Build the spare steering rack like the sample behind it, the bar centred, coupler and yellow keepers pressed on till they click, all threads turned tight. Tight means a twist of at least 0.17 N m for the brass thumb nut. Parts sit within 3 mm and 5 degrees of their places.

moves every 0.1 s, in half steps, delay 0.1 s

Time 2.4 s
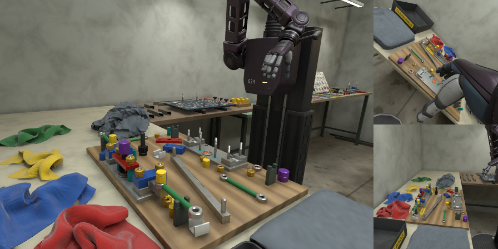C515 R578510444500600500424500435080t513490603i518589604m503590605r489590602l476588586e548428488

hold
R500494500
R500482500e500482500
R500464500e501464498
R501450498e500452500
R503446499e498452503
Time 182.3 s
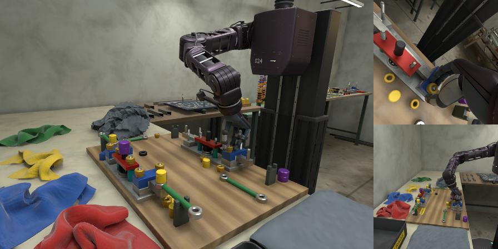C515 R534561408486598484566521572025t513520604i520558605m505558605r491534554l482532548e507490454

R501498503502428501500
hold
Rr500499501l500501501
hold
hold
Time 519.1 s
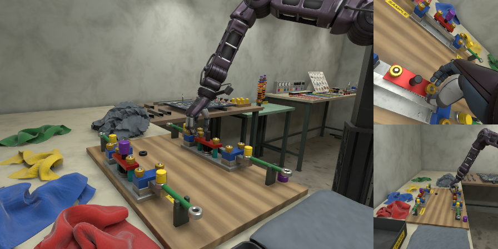C515 R514558437518598511416521450025t512520604i520558606m505558606r492533554l482533548e557453447

R509500496498388499500t500501500l500500501
R508500498500390500500
R506500499500424500500
R504500498500464500500
hold
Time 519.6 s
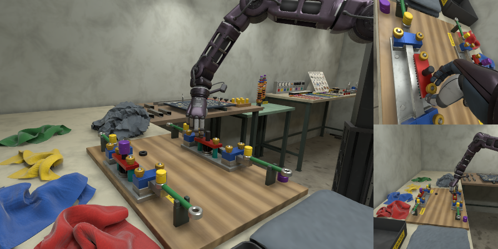C515 R514559436503598520483521404025t513520604i520558606m506558605r492533555l482533550e554458442

hold
hold
R501498498500504500500t500504500i500494499m500496500
R501498498500506500500
R501498498500512500500t500504500i500494500m500496500
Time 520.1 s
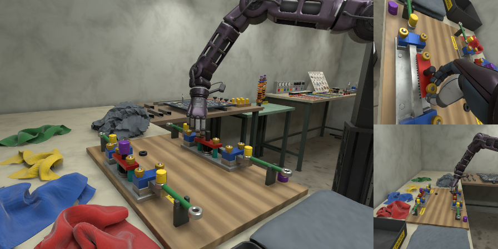C515 R514559436503598520486521403021t513522604i520555605m506556605r492533555l482533550e553459442

R501498498500522500500t500499500i500496500m500496500
R501498498500554500500i500501500m500496500
R498500499500588500500m500496500
R497500501500608500500t501504500i499498500m499500500
R501498503500614500500t501511498i499494499m499498499r500501499l501500499
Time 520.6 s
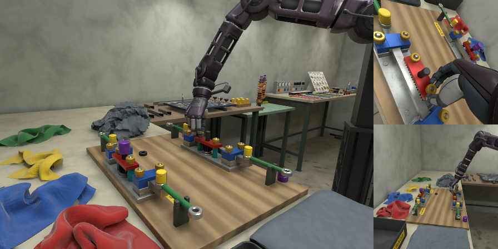C515 R514559436511598517446520418019t512521605i520554605m506552605r492533555l482533550e555456443

R501498503500608500500t502516496i499491498m499496498r500500497l501500498
R503498502501600498500t503516495i499492497m500494497e528506554
R502500501501600498500t504516495i498490497m500493497l501500498e526518553
R502500501500604500500t504515496r500500498l500500498
R503498499502610501500r500500498
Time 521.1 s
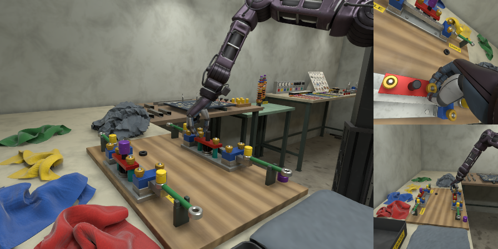C515 R514559437522598501403522492014t510525604i520552606m505551604r492533553l483533547e560454453

R503498499502614501500r500500498l500500498
R503498499502614501500
R503498499500612500500t505515496r500500498l500501498
R504498498500612500500
R504500498500614500500
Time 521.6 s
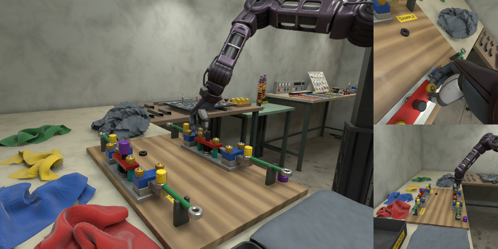C515 R515559437513598483438522575014t511524604i520552606m505550604r492533550l482533544e560459455

R504500498500614500500i498489496m500495498r500501499l500501499
R504498498500612500500
R502498497501586498500
R500498496501544498500t505515495r500501499l500501499
hold
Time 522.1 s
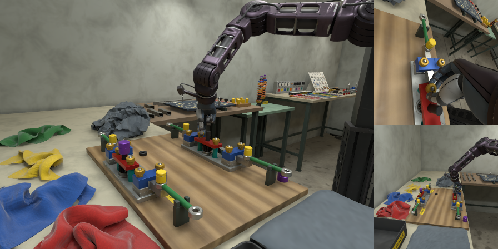C515 R515559437497598479517521596014t511524605i520552606m505550604r492534548l482535543e556466450

hold
hold
R499498497499496502500t502507498i499495498m500498499
R499498497499484502500t500499500i500501500m500501500
R497498498501448503500t500497500i500502500m500502500
R496500500502412501500t500496500i500504500m500504500
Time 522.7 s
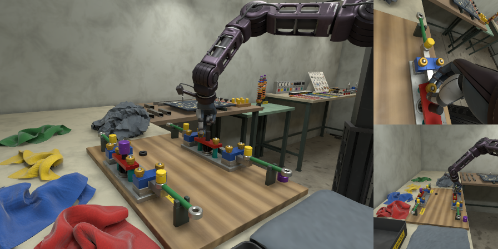C515 R515559437498598479511521597017t511523604i520554606m505552605r492535548l482535543e556465450

R495500497500390500500t500496500m500504500
R498500496500384500500i500503500e517478522
R498498496500382500500t500499500
R500498496499384502500i500502500m500501500r500499503l500500502
R500498496500386500500t501501500i500501500m500502500l500499503
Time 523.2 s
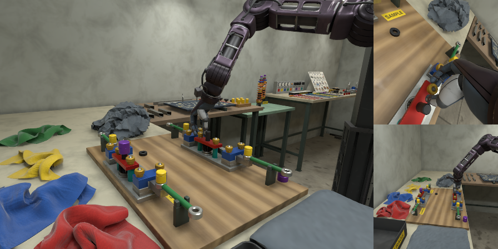C515 R514559437514598484436521574025t511519604i520558606m505556605r492535548l482535543e559460454

R501498494500386500500l501498505
R500498496500386500500r500500505l500499503
R501498494499384502500
R501498494499384502500l500500501
R502500492499386502500r499500502l501499503
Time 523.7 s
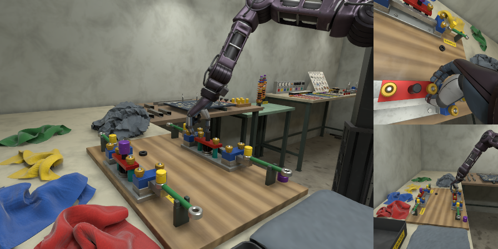C515 R514559437521598503403521487025t512520604i520559606m505558605r492534554l482534547e561455454

R505500491500386500500
R507500493498384499500
R509500496498384499500
R508500498500394500500
R506498499500430500500
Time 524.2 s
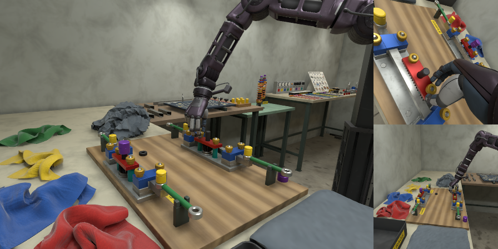C515 R514559436509598518458520412026t512520604i520559606m505558605r491534556l482533550e555456444

hold
hold
R503500499500500500500
hold
R501500498
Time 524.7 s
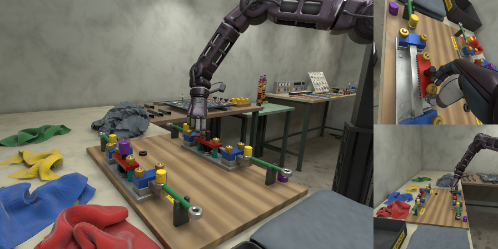C515 R515559437503598520487520403026t512520604i520559606m505558605r491534556l482533550e554459444

R501498498500502500500t500505500i500494499m500496500
R501498498500504500500
R501498498500508500500t500505500i500494500m500496500
R502500497500514500500t500499500i500496500m500496500
R499500497500538500500i499501500m500496500
R498500499500574500500m500495500
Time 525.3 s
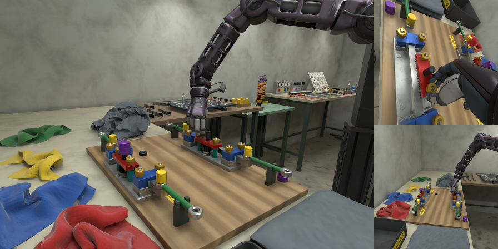C515 R514559436504598520482520404018t512522605i521553606m505554605r491534556l482533550e554459444

R497498501502602501500t501508498i499497499m500500499
R499498502500614500500t501513497i499493499m500498498r500500498l500500498
R499498502500614500500t502517495i499491498m500495497
R502498501500612500500t504516496r500500497
R502498501500614500500l501500498e532516562
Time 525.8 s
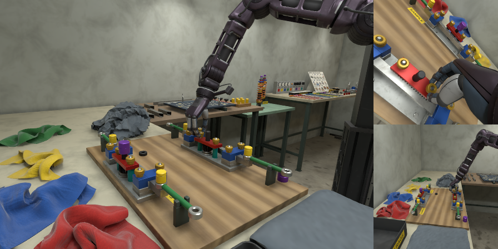C515 R514559437517598511419520445015t510524604i520552605m505551604r491534554l482533548e557453447

R503498499500614500500i499492497r500500498
R501498498502612501500r500500498l501501498
R501498498502614501500
R501498498500614500500t505514496i498491497r500500498l500500498
R501498498500614500500
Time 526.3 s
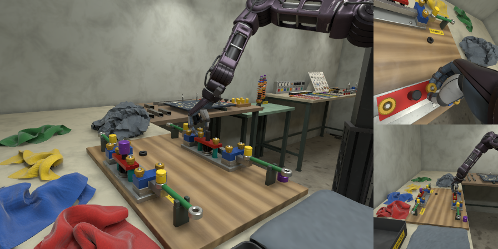C515 R514559437519598492409521536014t510525604i521552605m505551604r491534551l483534546e562458457

R501498498502614501500m500496499r500500498l500500498
R501498498502614501500
R501498498502614501500
R502498497499614502500t506515495r500501498l500501499
R502500497499592502500
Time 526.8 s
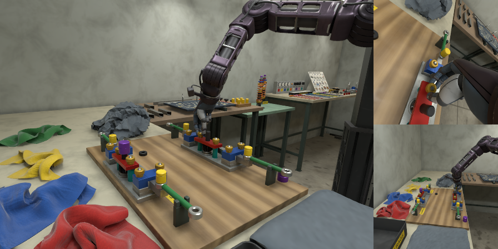C515 R515559437505598480478520595014t511524604i520552605m505550604r492533549l482534544e558464452

R499498497500550500500
hold
hold
hold
R497498498501494503500t502507498i499495498m500498499r500501500
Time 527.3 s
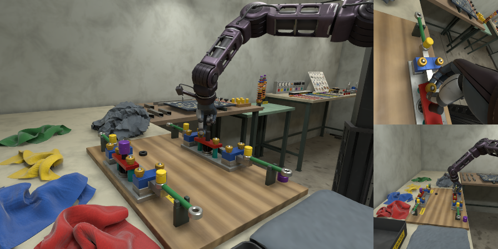C515 R515559437497598480519520596014t512524604i520552605m505550604r492534548l482534543e556467450

R496500500499484502500t500499500i500499500m500499500r500500499
R496500500499448502500t500498500i500502500m500502500r500499500
R494500499499412502500t500496500i500504500m500504500r500499500
R495500497499388502500i500504500m500505500e518478525
R496500495500384500500
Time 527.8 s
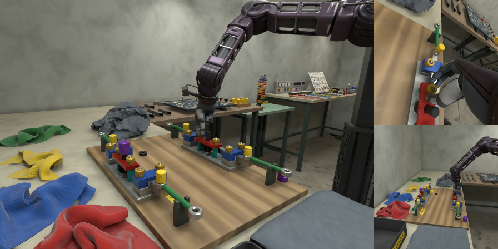C515 R514559437504598480479520596021t512521604i520555605m505553604r492534548l482534543e557465451

R498498496500384500500t501500500i500502500m500503500r500500501l500500501
R499498497500384500500r500500503l501498502
R500498496500386500500m500502501r500501505l500499504
R500498493500386500500r500500505
R501500494500384500500l500500502
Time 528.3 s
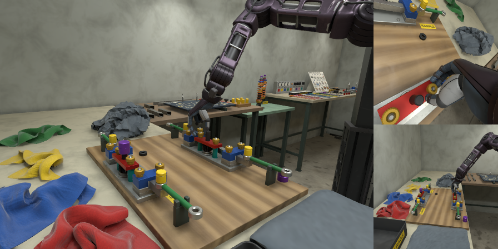C515 R514559437519598493409521535025t513520604i520558605m505557605r492534551l482533546e561459456

R501500494500386500500r500499502l500500501
R501498494500396500500r500500502l500500501
R501498494499404502500l500500501
R504500493498404499500l501500503
R506500494498396499500
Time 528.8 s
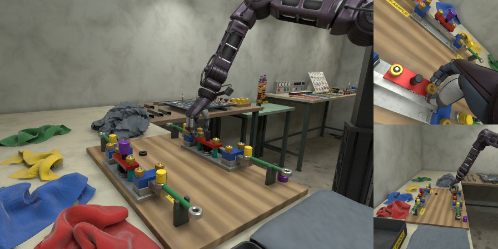C515 R514559437517598511416520450025t513520604i520558605m505558605r492534555l482533548e558453449

R508500495501388498500l500500501
R508500495500386500500
R508500498500406500500
R506498499498448499500
hold
